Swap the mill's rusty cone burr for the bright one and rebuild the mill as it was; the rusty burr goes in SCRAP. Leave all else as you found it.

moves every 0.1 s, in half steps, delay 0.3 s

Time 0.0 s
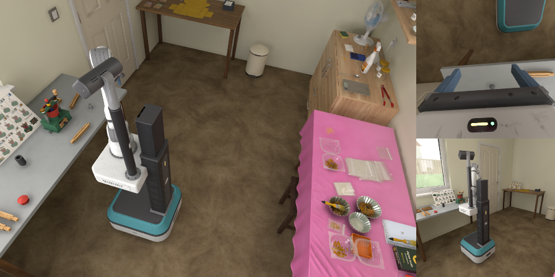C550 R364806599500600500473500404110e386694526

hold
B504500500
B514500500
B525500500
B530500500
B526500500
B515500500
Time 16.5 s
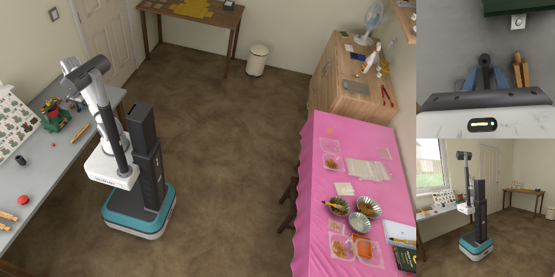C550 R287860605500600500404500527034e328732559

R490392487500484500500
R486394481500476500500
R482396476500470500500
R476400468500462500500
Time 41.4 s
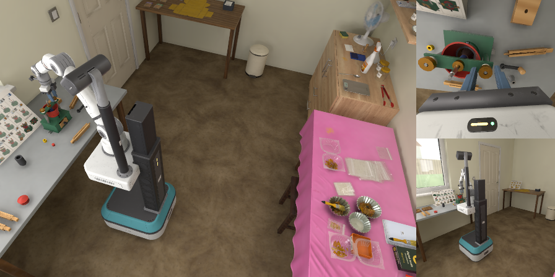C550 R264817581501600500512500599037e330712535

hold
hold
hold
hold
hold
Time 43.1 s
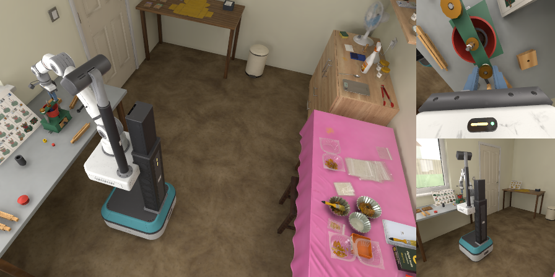C550 R265817581500600500413500549029e331712535

R498500501500392500500
R498500501500392500500
R498500501500392500500
R498500501497394500500
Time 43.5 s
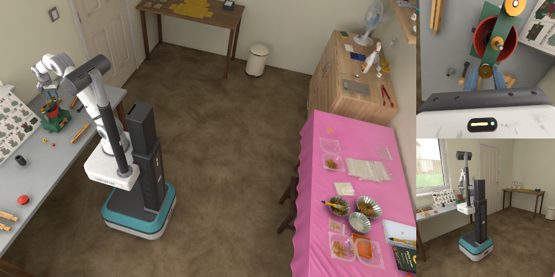C550 R265816581500600500404500473029e331711534

R498500501497394500500
R498500501500392500500
R497500500500392503500
R497500500498392501500
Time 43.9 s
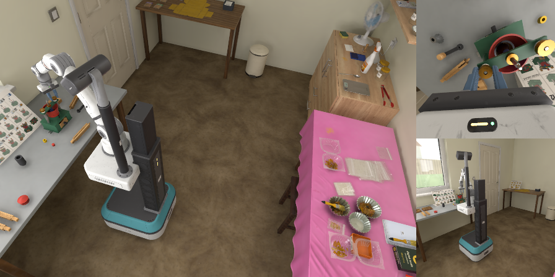C550 R265816581500600500451500413029e331711535

R497500500498392501500
R497500500498392501500
R497500500498392501500
R497498500498392501500
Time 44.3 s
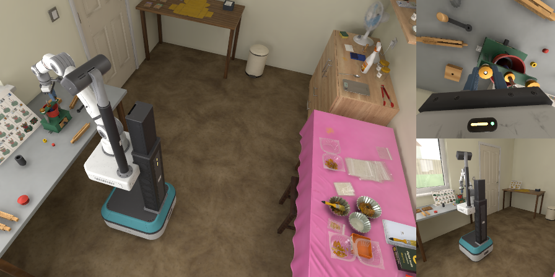C550 R265816581500600500526500404029e331712535

R499498498500392500500
R499498498500392500500
R499496498499392498500
R499496498499392498500
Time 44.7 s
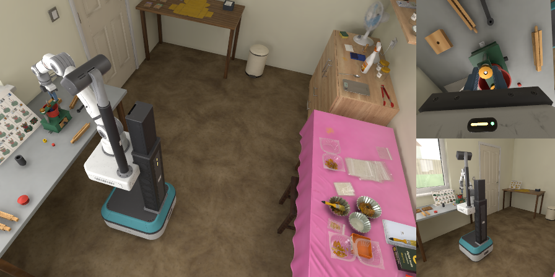C550 R265816581500600500587500451029e331711535

R499496498497400500500
R499496498500436500500
R499496498500474500500
hold
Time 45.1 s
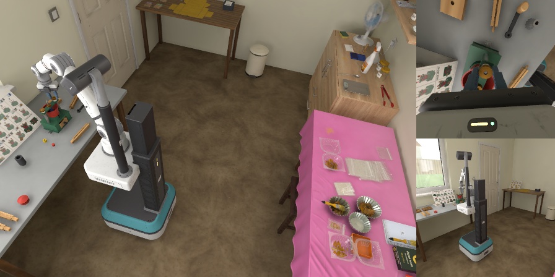C550 R265816581500600501596500527029e331711534

hold
R499496498500502500510
R499496498500502500508
hold
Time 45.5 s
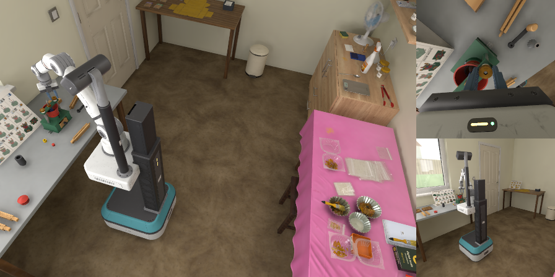C550 R265816581500600500585500553029e331711535

hold
R503500500500508500500
R503500500500544500500
R500500500500584500500
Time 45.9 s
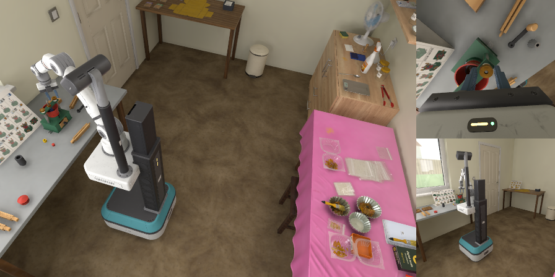C550 R264816581500600500585500553037e331711534

R500500500500604500500
R500500500500606500500
R502500499500606500500
R500500500500608500500
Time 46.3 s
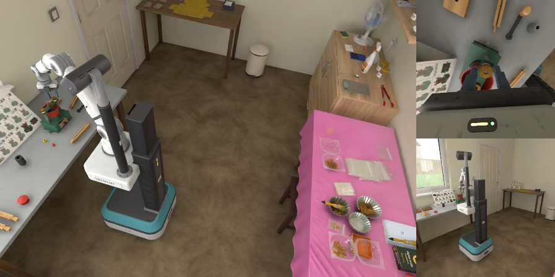C550 R264816581500600500599500515037e331711534

R500500500500608500500
R500500500502608499500
R500500500502608499500
R500500500500608500500
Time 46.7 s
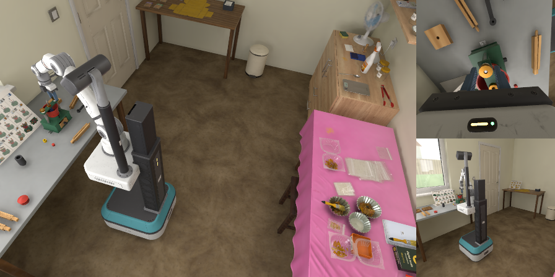C550 R265816581500600500581500441037e331711534

R500500500500608500500
R502500499500608500500
R500500500500608500500
R500500500500608500500
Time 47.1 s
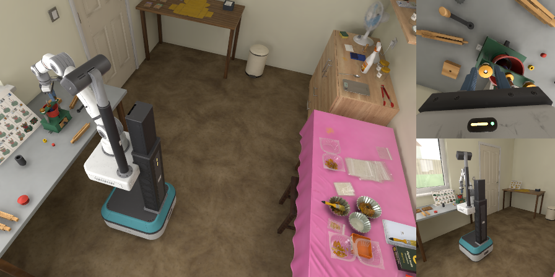C550 R265816581500600500515500401037e331711534

R500500500500606500500
R500500500500606500500
R500500500500608500500
R500500500500608500500
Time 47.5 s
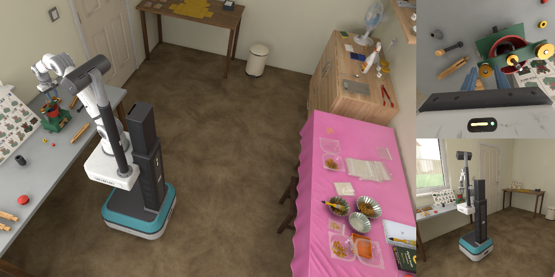C550 R265816581500600500441500419037e331711535

R502500499502608499500
R502500499502608499500
R500500500500608500500
R500500500500608500500
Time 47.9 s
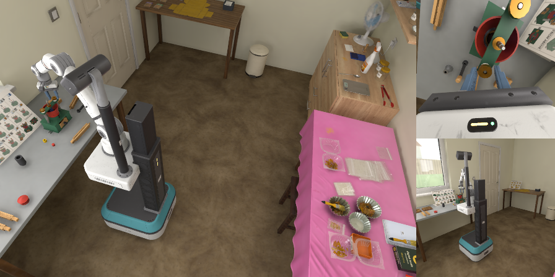C550 R264816581500600500401500484037e331712535

R500500500500608500500
R500500500500606500500
R500500500500606500500
R500500500502608499500
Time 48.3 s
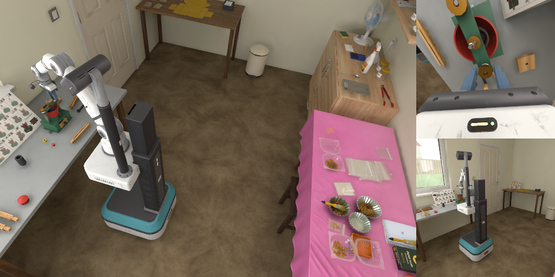C550 R265816581500600500419500559037e331712535

R500500500502608499500
R500500500503600500500
R501500502501564502500
R502498499500526500500
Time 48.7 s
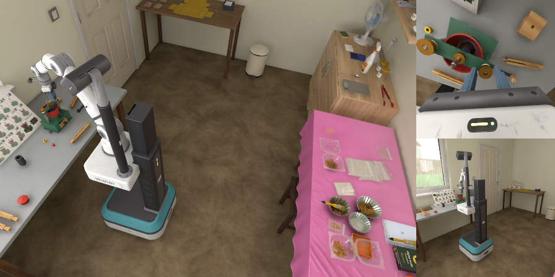C550 R264816581501600500484500599037e330712535

hold
R500500500500500500463
hold
R500500500
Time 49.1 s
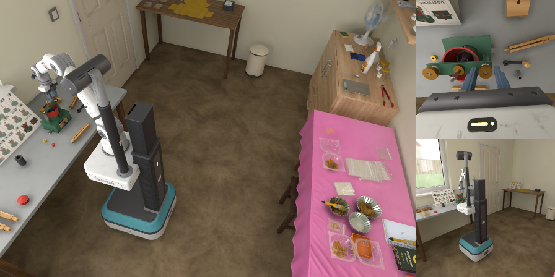C550 R265816581500600500523500597037e331712535

hold
hold
hold
R500498500500492500500
R500498500500456500500
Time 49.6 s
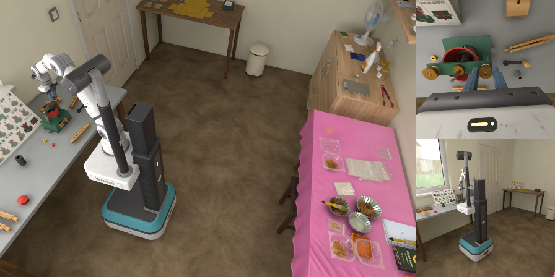C550 R265817581500600500523500597029e331712535

R500498500500416500500
R500498500500396500500
R500498500498392501500
R500498500498392501500
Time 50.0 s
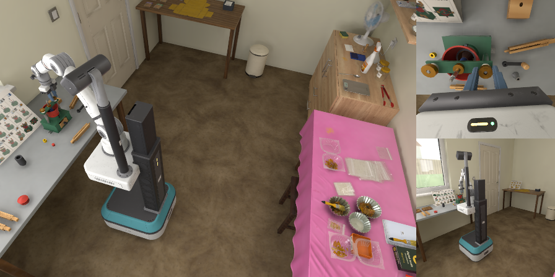C550 R265817581500600500511500599029e331712535

R500498500500392500500
R500498500500392500500
R500498500499392498500
R500498500499394498500
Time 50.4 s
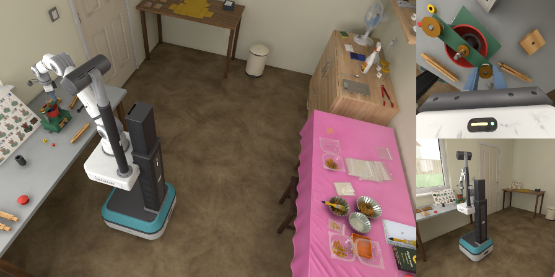C550 R265816581500600500438500579029e331711534

R500498500500392500500
R498498501499392498500
R498498501499392498500
R498498501500392500500
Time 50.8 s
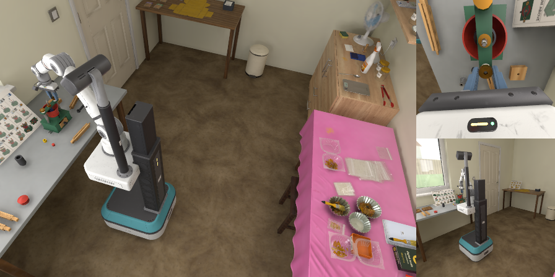C550 R265816581500600500401500512029e331711534

R498498501500392500500
R498498501498392501500
R498498501498392501500
R498498501500392500500
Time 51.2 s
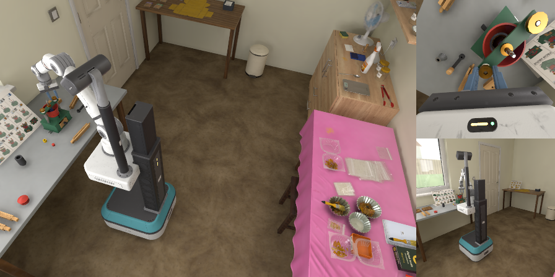C550 R265816581500600500421500438029e331711535

R498498501498392501500
R497498500498392501500
R497498500498392501500
R497498500498392501500
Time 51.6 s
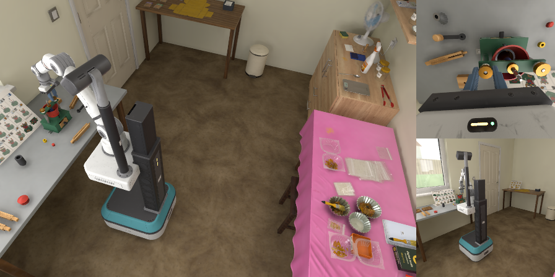C550 R265816581501600500488500401029e331712535

R497498500498392501500
R499498498498394501500
R499496498498394501500
R499496498500392500500
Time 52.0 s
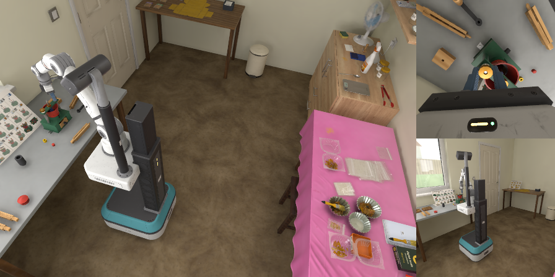C550 R265816581500600500562500421029e331711534

R499496498500392500500
R499494498499392498500
R499494498499398498500
R499494498500436500500
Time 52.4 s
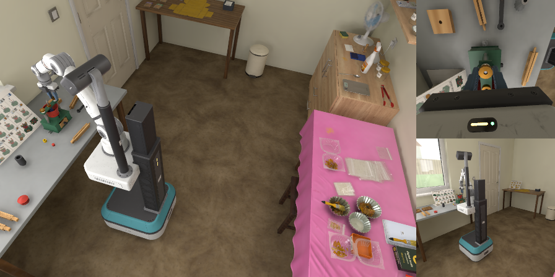C550 R265816581500600501599500487029e331711534

R499494498500476500500
hold
hold
R500494500500500500510
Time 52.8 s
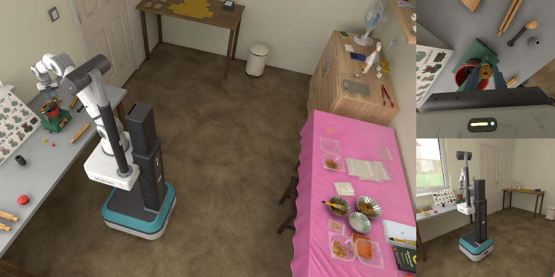C550 R265816581500600500586500551029e331711534

R500494500500500500508
hold
hold
R500500500500508500500
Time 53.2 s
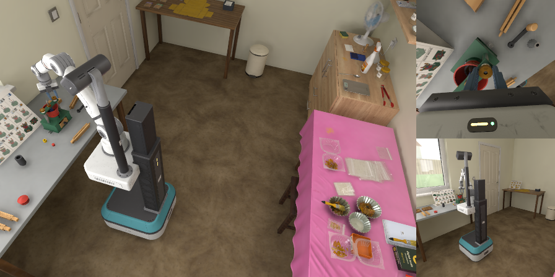C550 R265816581500600500585500553031e331711534

R502500499500544500500
R500500500500584500500
R500500500500604500500
R500500500500608500500
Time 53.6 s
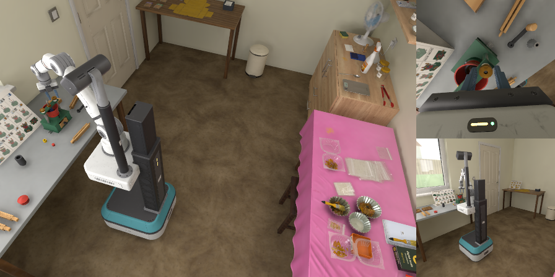C550 R265815581500600500586500551037e331711534

R502500499500608500500
R502500499500608500500
R500500500500608500500
R500500500502608499500
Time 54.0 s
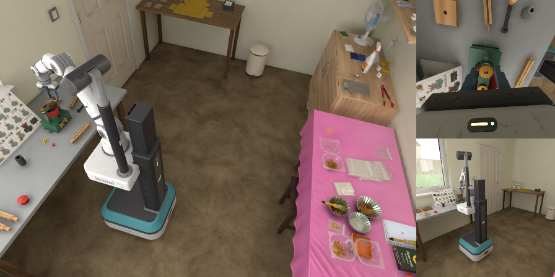C550 R265816581500600500599500486037e331711534

R500500500502606499500
R500500500500606500500
R500500500500608500500
R500500500500608500500
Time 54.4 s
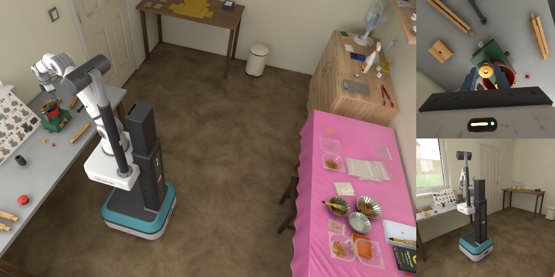C550 R265816581500600500560500420037e331711534

R500500500500608500500
R500500500500608500500
R500500500500608500500
R500500500500608500500
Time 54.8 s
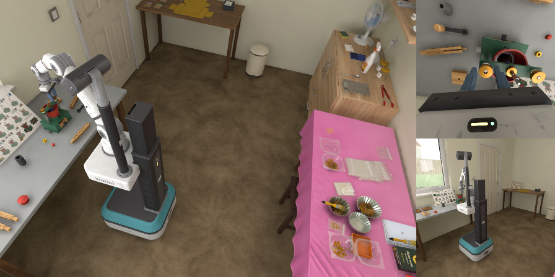C550 R265816581500600500486500401037e331711534

R502500499502608499500
R502500499502608499500
R500500500500606500500
R500500500500600500500
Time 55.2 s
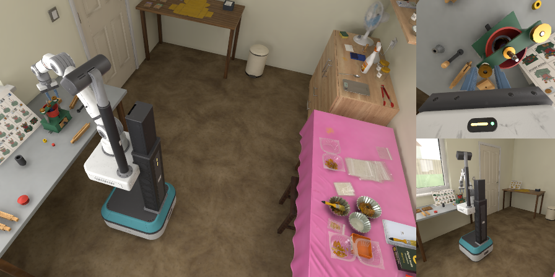C550 R264816581500600500420500440037e331711535

R500500500500564500500
R500500500500524500500
R500500500
R500500500500500500463
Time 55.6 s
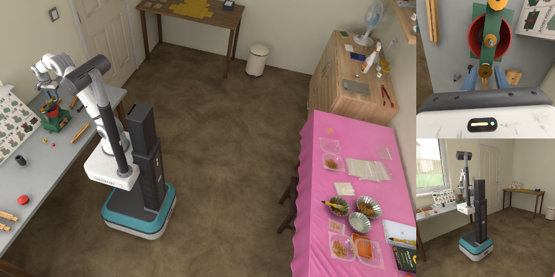C550 R265816581500600500401500512037e331711535

hold
hold
hold
hold
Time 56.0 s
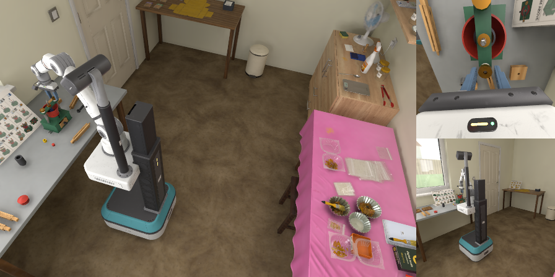C550 R265816581500600500403500523037e331712535

hold
R498500501501492502500
R498498501501456502500
R498498501500416500500
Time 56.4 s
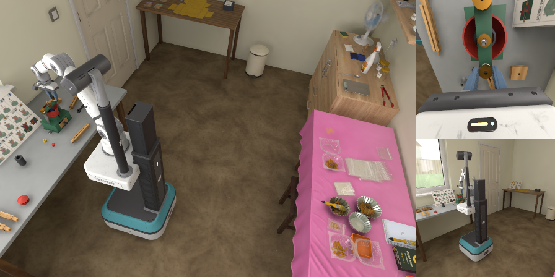C550 R265816581501600500403501523029e331712535

R498498501498396501500
R498498501498392501500
R498498501498392501500
R498498501500392503500
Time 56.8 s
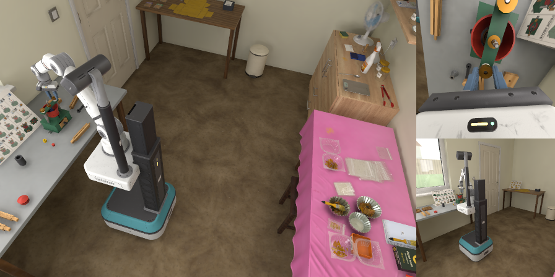C550 R265816581501600500401501483029e331712534

R498498501498392501500
R498498501498390501500
R498498501498390501500
R497498500500392503500
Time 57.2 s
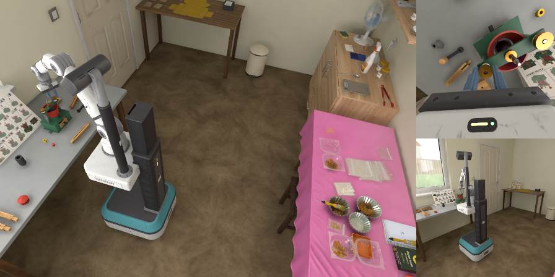C550 R265816581501600500442500419029e331711534

R497498500498392501500
R497498500498392501500
R497498500498392501500
R497498500498392501500
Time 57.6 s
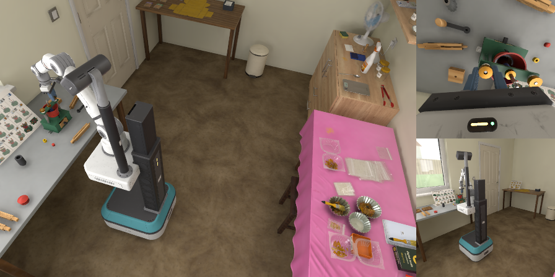C550 R265816581501600500517500401029e331711534

R499498498498390501500
R499496498497390500500
R499496498497392500500
R499496498498392501500
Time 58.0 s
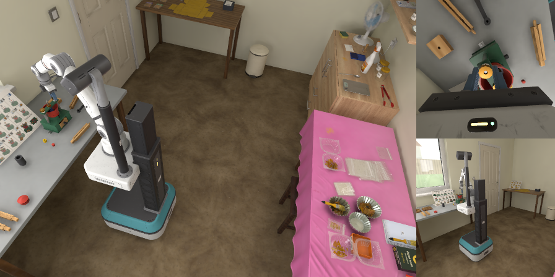C550 R265816581500600501581500442029e331711534

R499494498500392500500
R500496500500400500500
R500498500500436500500
hold
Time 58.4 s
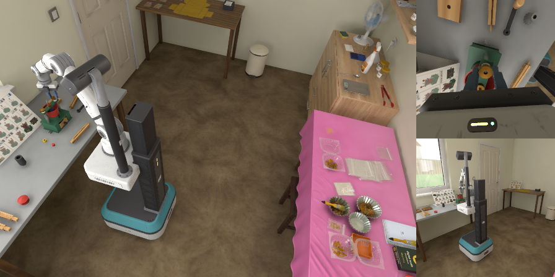C550 R265816581500600500599500517029e331711534

R500498500500496500500
hold
hold
R504480499500504500500
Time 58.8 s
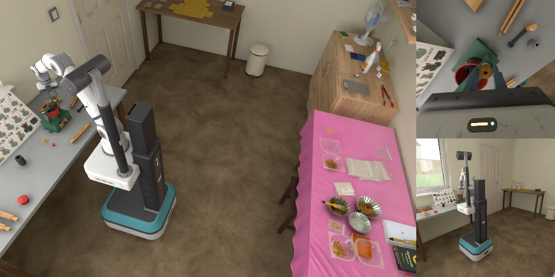C550 R265815581500600500585500553029e331711534

R512462499500516500500
R536456501500548500500
R561464502500582500500
R574480502500600500500
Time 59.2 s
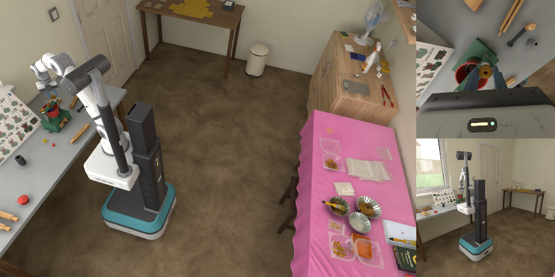C550 R265813581500600500586500551029e332711534

R576494501500604500500
R576508501500604500500
R576518501499604498500
R576528501499604498500
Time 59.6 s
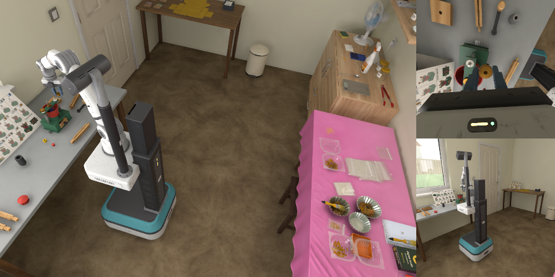C550 R278807581500600500600500494029e340704531

R574538502502604499500
R574552502502602499500
R573566501500600500500
R566580501499592498500
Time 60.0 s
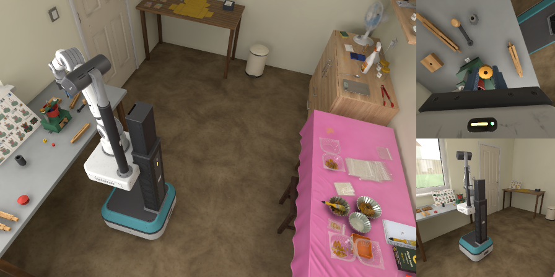C550 R293811582500600500568500427029e348700530

R557590500499578498500
R544596499502562499500
R533602501502546499500
R520604500500530500500
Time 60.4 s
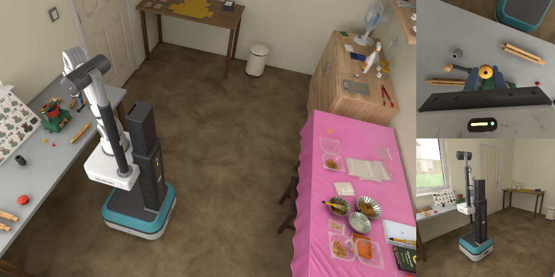C550 R308826583500600500505500400029e351700533

R513604500500518500500
R506586501
R503564500
R500540500
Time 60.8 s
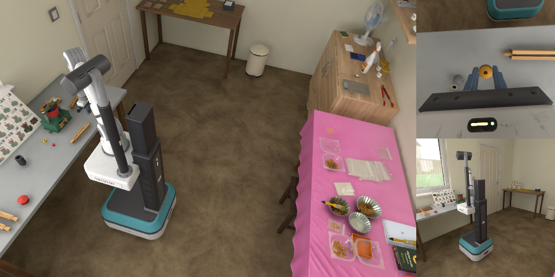C550 R314848583500600500475500403029e345708544

R500524500
hold
hold
R500506500500500500510
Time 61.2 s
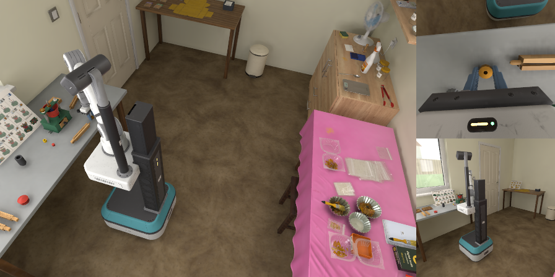C550 R315861583500600500473500404029e339717553

R500506500500500500508
hold
hold
hold
hold
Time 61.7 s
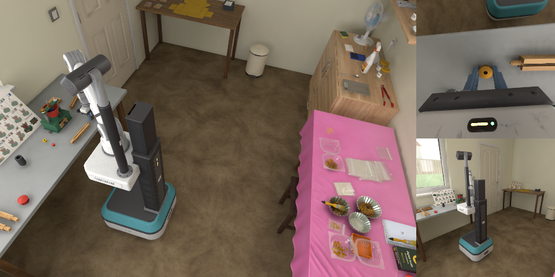C550 R315861583500600500473500404031e339718553

hold
R500478500
R499454498
R496424498500506500500
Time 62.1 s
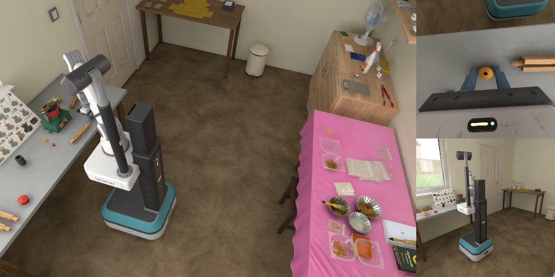C550 R315862583500600500473500404037e339718553

R492404496500512500500
R484394492500524500500
R475396486500538500500
R461402481500554500500
